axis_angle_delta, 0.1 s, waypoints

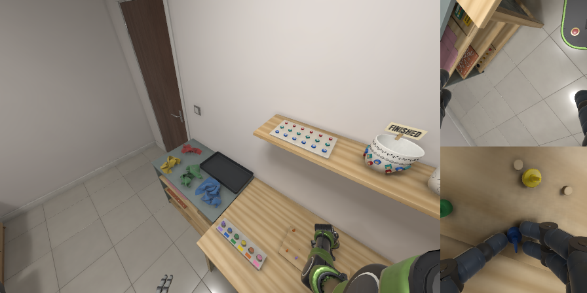R 367 -601 811, 1 5 -100, 22 97 5, 13, tips 0 -15 144, 12 15 145, -12 16 145. L 166 211 1011, 48 -4 -88, -87 8 -48, 126, tips 0 75 145, 12 -74 147, -12 -74 147. Base. Camera 116 -5 1845, 76 -3 -65, -4 -100 0

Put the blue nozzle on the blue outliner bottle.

right position: -0.1 0.1 -0.8; rotation: 0.15 -0.14 -0.98 0.4; gripper: 2.0; thumb: 0.0 -0.4 0.1; index: 0.0 0.3 0.1; middle: 0.0 0.2 0.1
left position: 0.0 0.0 0.0; rotation: -0.93 0.38 0.04 0.1
